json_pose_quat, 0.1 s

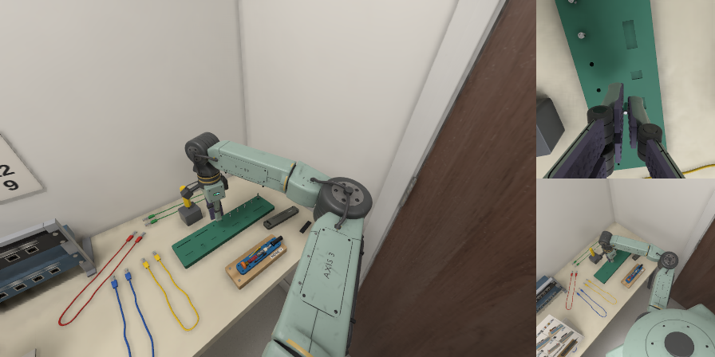R 742 -7 96, 1 0 -100, -96 -27 -1, 4. Base. Camera 240 -26 567, 79 -25 -57, -30 -95 0
{"arm": {"position": [0.742, -0.007, 0.096], "rotation": [0.004, -0.796, 0.606, -0.006], "gripper": 0.004}, "base": [0.000, 0.000, 0.000]}

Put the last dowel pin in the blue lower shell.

{"arm": {"position": [0.691, -0.028, 0.098], "rotation": [0.002, -0.710, 0.704, -0.003], "gripper": 0.000}}
